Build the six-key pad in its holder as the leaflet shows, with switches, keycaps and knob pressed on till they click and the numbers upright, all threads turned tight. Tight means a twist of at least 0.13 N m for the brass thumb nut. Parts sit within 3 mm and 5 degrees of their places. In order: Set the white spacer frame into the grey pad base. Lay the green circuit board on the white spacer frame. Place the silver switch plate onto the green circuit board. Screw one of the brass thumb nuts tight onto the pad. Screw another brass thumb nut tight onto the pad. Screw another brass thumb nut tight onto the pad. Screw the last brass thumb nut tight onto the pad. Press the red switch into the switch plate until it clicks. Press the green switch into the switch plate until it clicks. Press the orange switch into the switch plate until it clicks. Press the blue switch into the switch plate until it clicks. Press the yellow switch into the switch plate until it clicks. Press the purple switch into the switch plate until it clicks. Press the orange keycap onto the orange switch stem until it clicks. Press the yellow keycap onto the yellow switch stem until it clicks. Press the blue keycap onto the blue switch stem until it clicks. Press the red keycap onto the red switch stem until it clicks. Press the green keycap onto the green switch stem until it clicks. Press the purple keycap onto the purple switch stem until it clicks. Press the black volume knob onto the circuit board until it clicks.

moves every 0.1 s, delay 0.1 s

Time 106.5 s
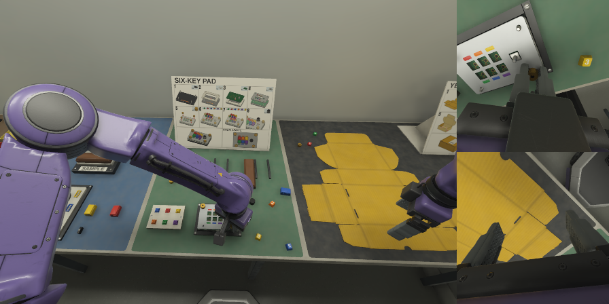C548 R611623300500600500434500424094e630595223 L503652306500600500569500428015e435547305

L500500500500578500500e481527508
L500500500500579500500
L500500500499579500500e484527506
L500500500499579500500
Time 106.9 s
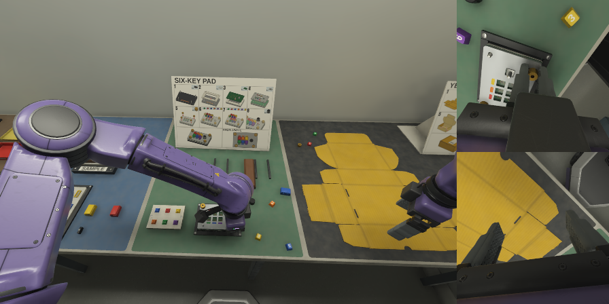C548 R611623300500600500434500424094e630595223 L503652306500600500491500400015e430556307

L500500500499578500500e487526504
L500500500500576500500
L500500500500563499500
L500500500500486500500e502495499
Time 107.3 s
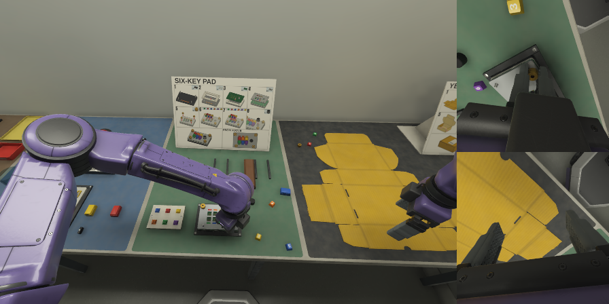C548 R611624300500600500434500424094e630595223 L503653306500600500420500440016e426563308

hold
hold
hold
hold
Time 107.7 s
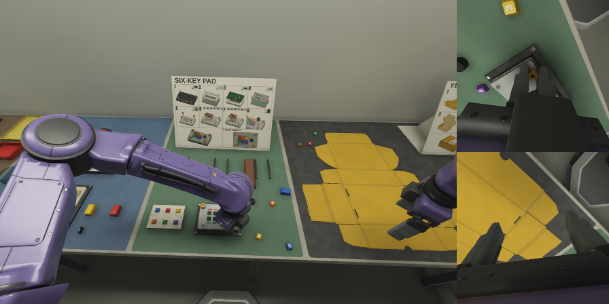C548 R611623300500600500434500424094e630595223 L503652306500600500433500426015e427560308

hold
L500500500500499500510
L500500500500499500509
hold
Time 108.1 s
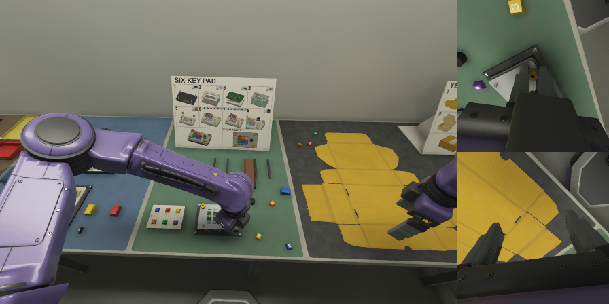C548 R611623300500600500434500424094e630595223 L503652306500600500435500424020e428560308

L499499500500500500500
hold
hold
L500500500
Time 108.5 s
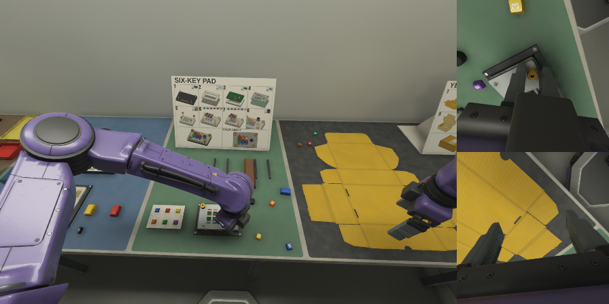C548 R611623300500600500434500424094e630595223 L503652306500600500435500424024e427560308

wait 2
L499490500
L497481502
L487472510500496500500
L475471519500490500500e470483490
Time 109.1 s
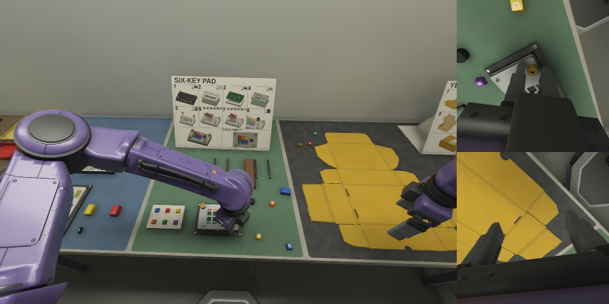C548 R611623300500600500434500424094e630595223 L502647307500600500436500424024e426557307

L464475528500473500500e464483487
L457483533500455500500e463484485
L450490538500442500500e463485483
L444494543500436500500e463487481
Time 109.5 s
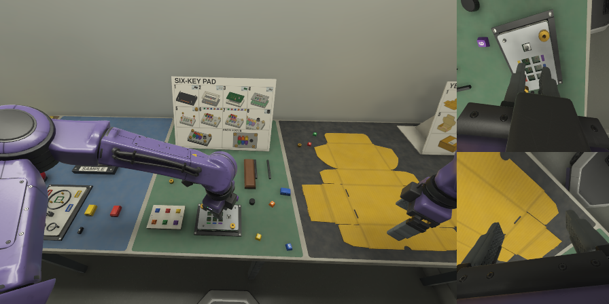C548 R611623300500600500434500424094e630595223 L491642315500600500462500408024e417553304

L439497547500435500500e464489480
L436499549500435500500e467492480
L435500550500435500500e472495482
L436500549500434501503e478496485
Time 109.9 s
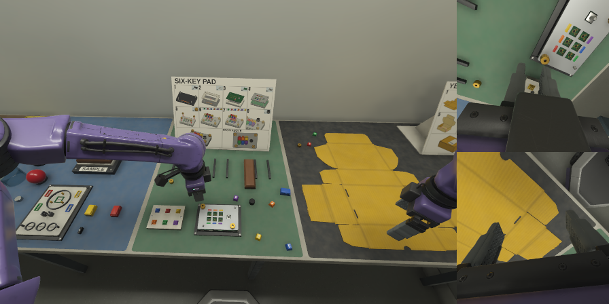C548 R611623300500600500434500424094e630595223 L470641332501600500540500408024e403549296

L441501545500435501500e485497489
L447504540500437501500e491497493
L455506534501449501500e494500496
L462509529501463501500
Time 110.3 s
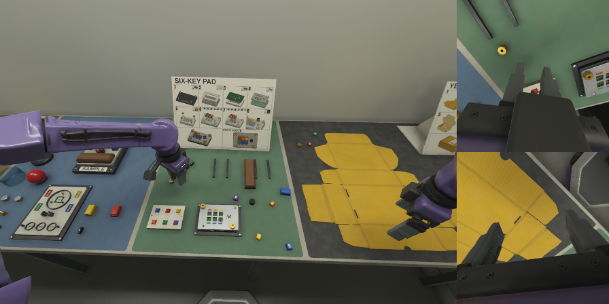C548 R611623300500600500434500424094e630595223 L454642344500600499585500448027e399549293

L471513522501479500500
L479515516500490500500
L487513510
hold
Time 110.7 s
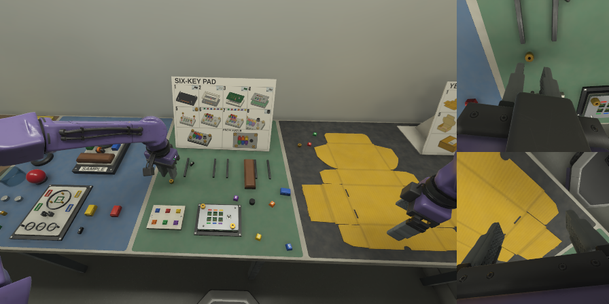C548 R611623300500600500434500424094e630595222 L444646351500600500596500471027e398551294

hold
hold
hold
L500505500501506500500
L500511499501513500500
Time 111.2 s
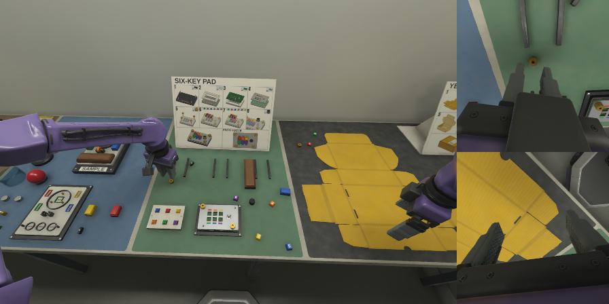C548 R611624300500600500434500424094e630595223 L444647352500600500596500471027e398552294

L500516499500520500500
L500518499500522500500
L500518500500517500500
L501518500e500513504
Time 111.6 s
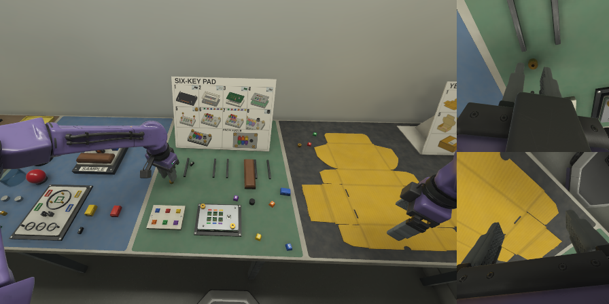C548 R611623300500600500434500424094e630595223 L444652352500600500588500453027e398555295

L500518500
L500517499
hold
L500506500
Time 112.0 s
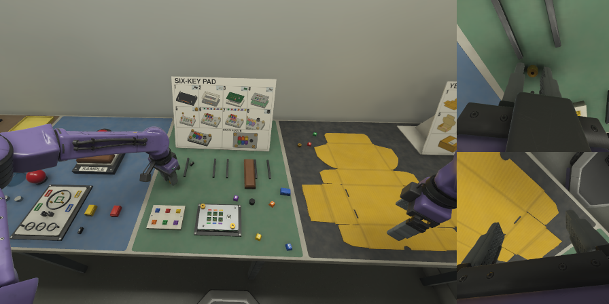C548 R611623300500600500434500424094e630595223 L444656352500600500585500448027e398558296

hold
L500501500500500500493
hold
L500500500500500500491
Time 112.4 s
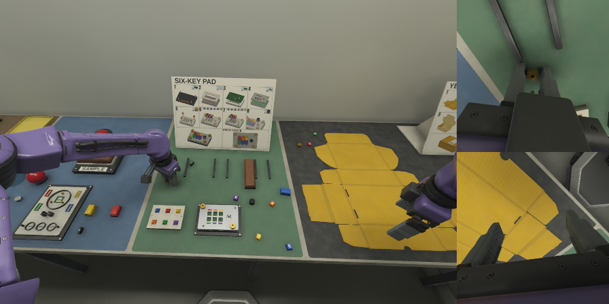C548 R611623300500600500434500424094e630595223 L444658352500600500585500448020e399559296

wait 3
L500500500500500500494
L500498499
L501489498
L501476497
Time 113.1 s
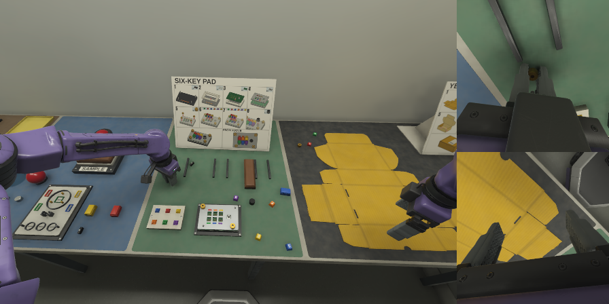C548 R611623300500600500434500424094e630595223 L444658351500600500585500448015e399558296

L502456495e492479488
L503440493e490473483
L503430492e489471480
L503429491
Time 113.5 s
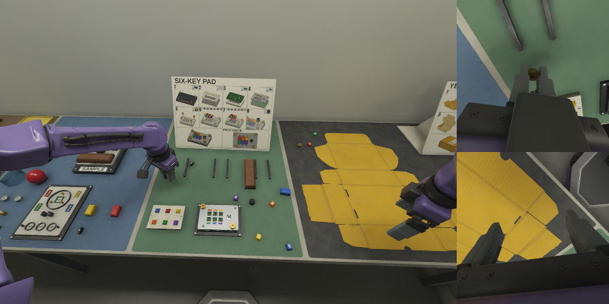C548 R611624300500600500434500424094e630595222 L445644350500600501585500448015e396551291

L502439492
L502453494
L501471496
hold
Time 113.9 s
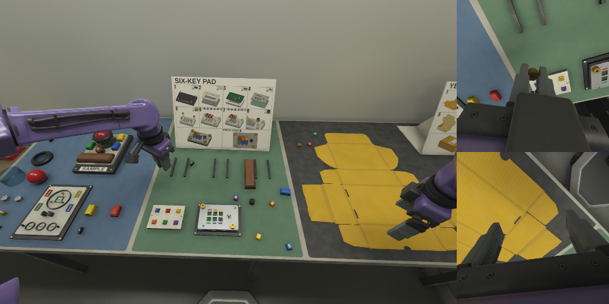C548 R611623300500600500434500424094e630595223 L445626348500600501585500448015e394543287

hold
L500499500
hold
hold
B500500502
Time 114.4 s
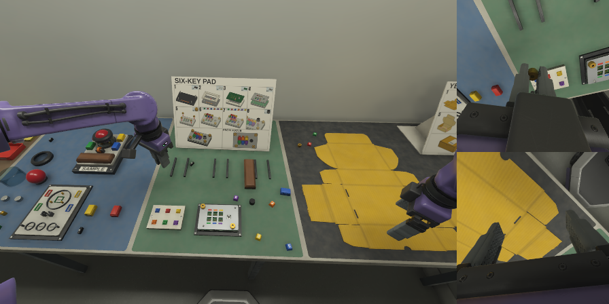C548 R611623300500600500434500424094e630595223 L446624347500600500585500448015e394543286

B500500508
B500500517
B500500526
B500500534
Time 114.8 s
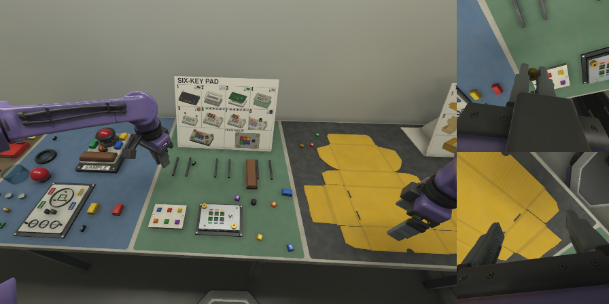C548 R611624300500600500434500424094e629595224 L445623348500600500585500448015e393543285

R499500501 B500500542
R499500501 L499500499 B500500550
B500500557
B500500564
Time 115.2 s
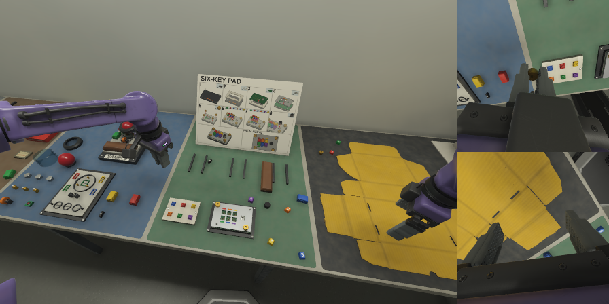C548 R611624300500600500434500424094e629595226 L445624347500600500585500448015e392543284

R499499500 L498500500 B500500569
B500500574
B500500578
R499500500 B500500581
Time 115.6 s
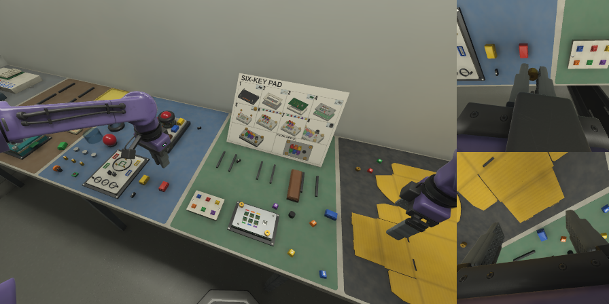C548 R611623300500600500434500424094e630595227 L445624347500600500585500448015e392543283

B500500583
B500500585
B499500586
B499500585
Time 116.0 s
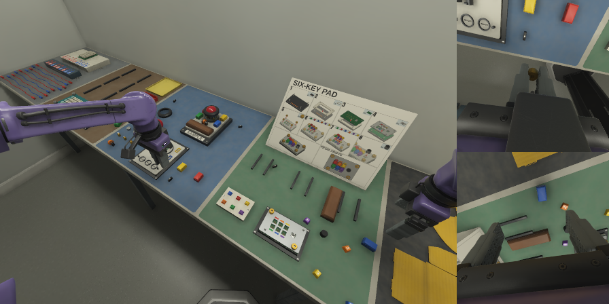C548 R611623300500600500434500424094e630595223 L445624347500600500585500448015e394543286

B500500584
B500500581
B500500578
B500500573
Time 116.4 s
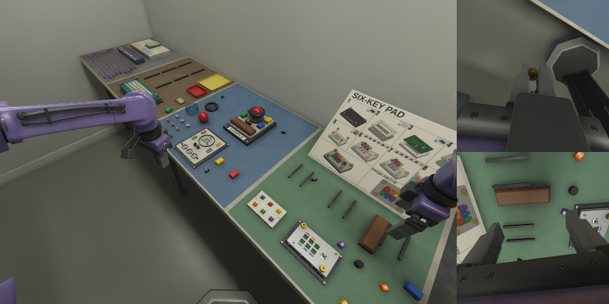C548 R611623300500600500434500424094e630595223 L445624347500600500585500448015e394543286

B500500568
B500500562
B500500556
R501500499 B500500549
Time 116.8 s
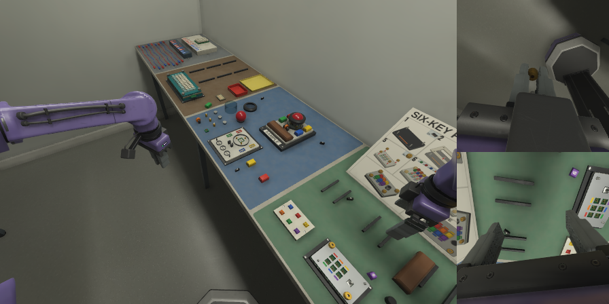C548 R611623300500600500434500424094e630595226 L445624347500600500585500448015e393543284

L501500500 B500500541
B500500533
B500500525
B500500516
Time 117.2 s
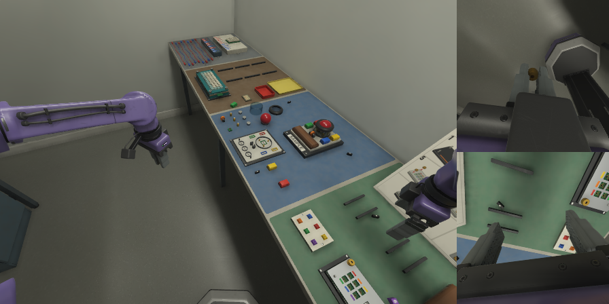C548 R611623300500600500434500424094e630595223 L445624347500600500585500448015e394543286

R501500499 L502499500
B496500501
B489500499
B481500500
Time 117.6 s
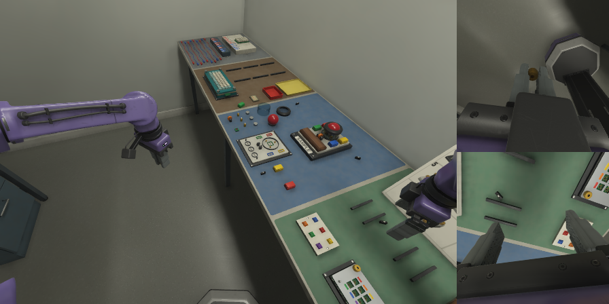C548 R611624300500600500434500424094e630595222 L446624347500600500585500448015e394543286

B472500500
B464500500
R500499498 B457500500
B451500500
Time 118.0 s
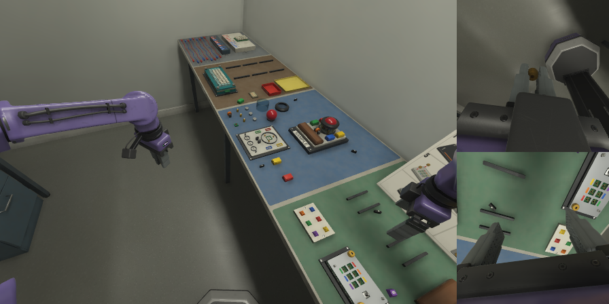C548 R611624300500600500434500424094e630595220 L446624347500600500585500448015e394543283

B444500501
B439500500
B434500500
B431500500
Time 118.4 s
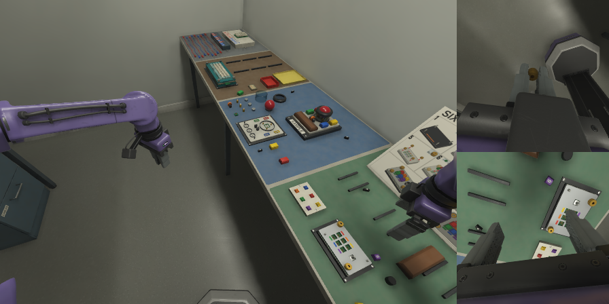C548 R611624300500600500434500424094e630595219 L446624347500600500585500448015e394543282

B429500500
B427500500
B426500499
B427500500
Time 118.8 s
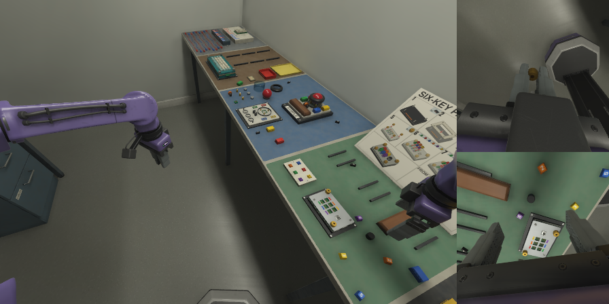C548 R611624300500600500434500424094e630595218 L446624347500600500585500448015e394543282

B429500500
B432500500
B435500499
L500501501 B439500499
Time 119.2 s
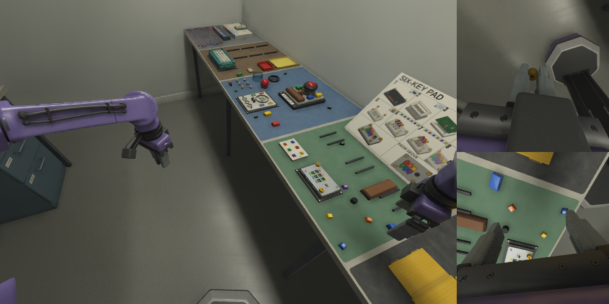C548 R611623300500600500434500424094e630595223 L446623348500600500585500448015e394543287

B444500500
B451500500
B457500500
B465500500
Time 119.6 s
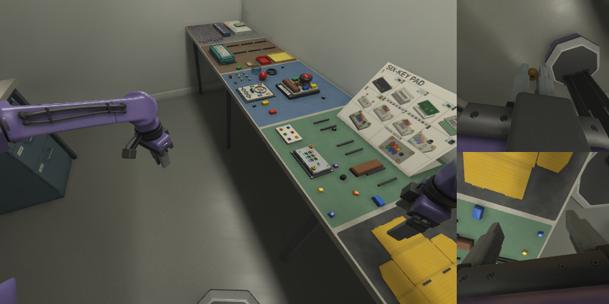C548 R611623300500600500434500424094e630595221 L446623348500600501585500448015e394543285

B473500500
B481500500
B489500500
B498500497
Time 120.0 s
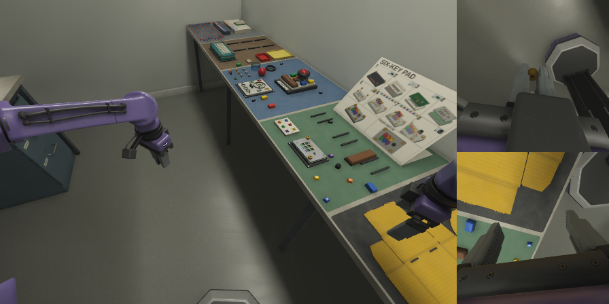C548 R611623300500600500434500424094e630595223 L446623348500600500585500448015e394543286

B508500489
B519500476
R501501502 B529499462
L502501503 B538498450
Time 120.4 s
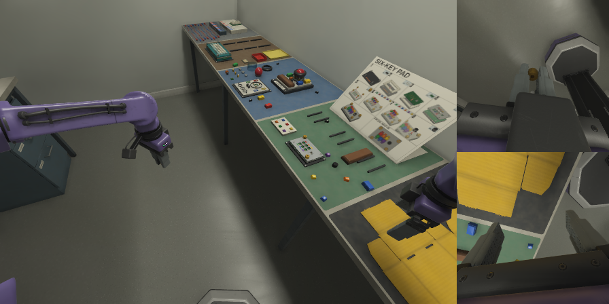C548 R611623300500600500434500424094e630595223 L446623348500600501585500448015e396543291

R502501501 B546498440
L502500502500501500500 B553497434
B557496427
R501501500 B560496422
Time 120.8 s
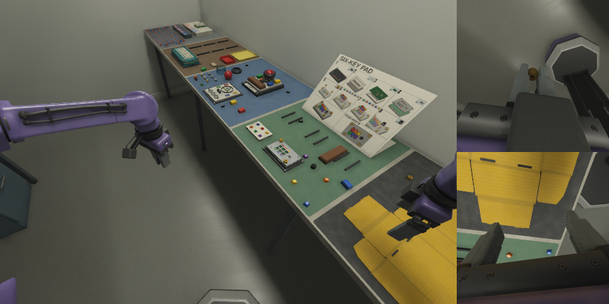C548 R611623300500600500434500424094e630595222 L446623348500600500585500448015e397543293

L502500501 B562496422
B562496423
B559496424
B554496430
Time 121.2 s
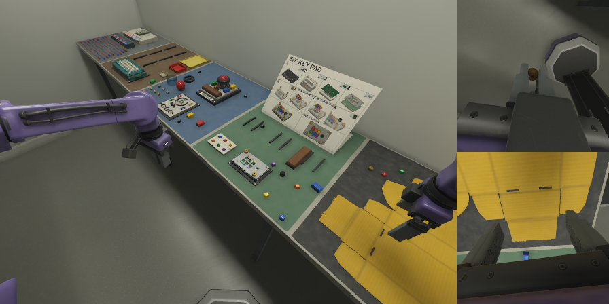C548 R611623299500600500434500424094e630595221 L446624348500600500585500447015e397543292

B548497438
R500499498 L500498497 B541497449
B533498460
R499499499 B523499473
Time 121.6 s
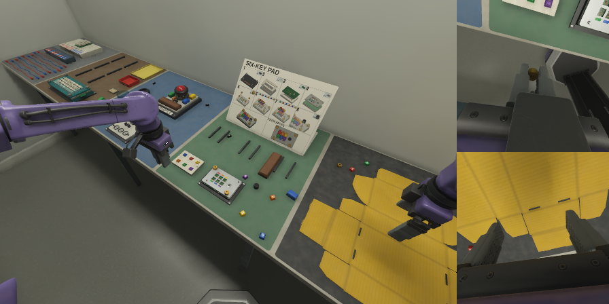C548 R611624299500600500434499424094e629595221 L446624348500600500585500447015e395543289

L498499498 B512499487
R498498499 L497499497
hold
hold
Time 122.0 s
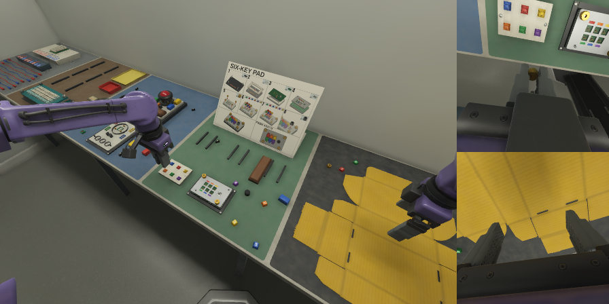C548 R611624299500600499434499424094e630595222 L446624347500600500585500447015e394543285

hold
hold
hold
hold
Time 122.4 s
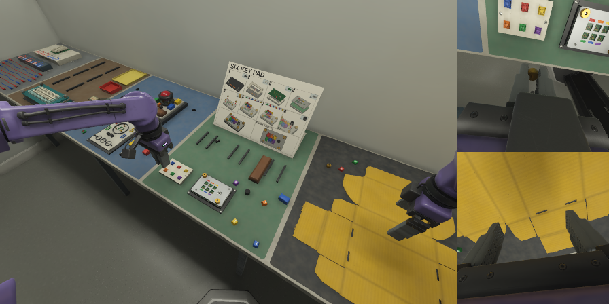C548 R611623300500600500434500424094e630595222 L446624347500600500585500447015e394543286

hold
L504503498500492500500 B500500500
L509506497500483500500
L516511495500469500500
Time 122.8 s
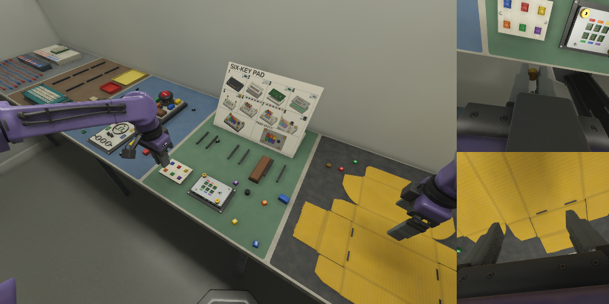C548 R611623300500600500434500424094e630595223 L446624348500600501586500448015e394543286

L521514493500457500500e520488508
L526518491500446500500e526486510
L529520490500440500500e532484511
L530522489500436499500e537483511
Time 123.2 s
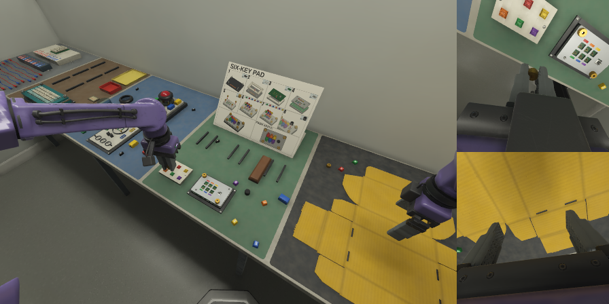C548 R611623300500600500434500424094e630595223 L453629345500600500600500495015e403538289

L530522490500435499500e540482510
L528521490500434499500e542484509
L525521491500436500500e543486508
L521521492500445500500e540490507
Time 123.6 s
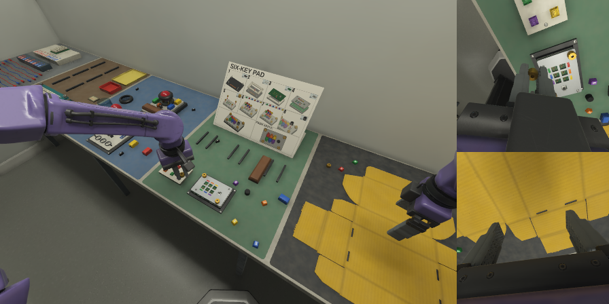C548 R611623300500600500434500424094e630595223 L462636342500600500579500561015e416532293

L519522493500457500500e535495507
L516523495500473500500e526501508
L512523496
L507517498
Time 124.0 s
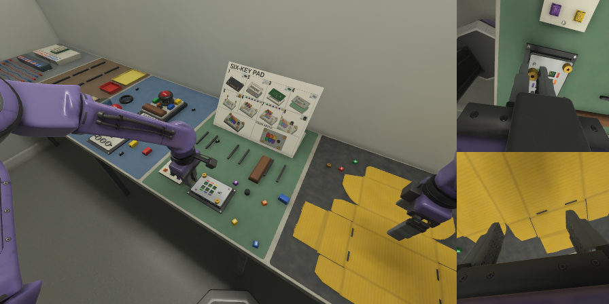C548 R611623300500600500434500424094e630595223 L468642340500600500546500589015e424531294

L503510499
hold
hold
hold
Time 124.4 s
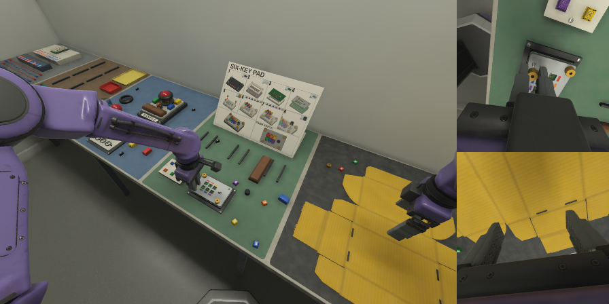C548 R611623300500600500434500424094e630595223 L470646339500600500542500591015e427533296

hold
L500505500501499500500
L500510501
L500513501
L501512501
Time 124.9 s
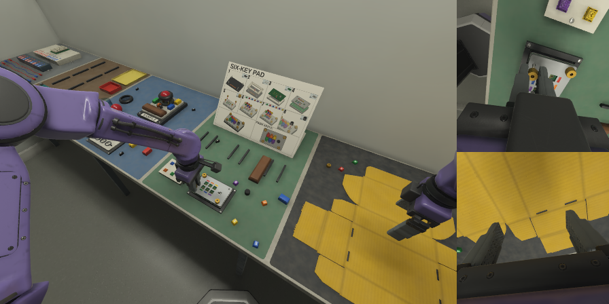C548 R611623300500600500434500424094e630595223 L469647339500600500542500591015e428533297

L500510501500500499500
L500509500
L500506500
hold
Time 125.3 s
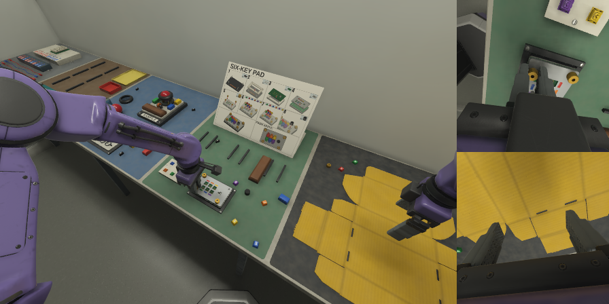C548 R611623300500600500434500424094e630595223 L470651340500600500541500591015e429536298

hold
L500501500500524500500e489508503
L500501500500547500500
L500500500500567500500e471519505
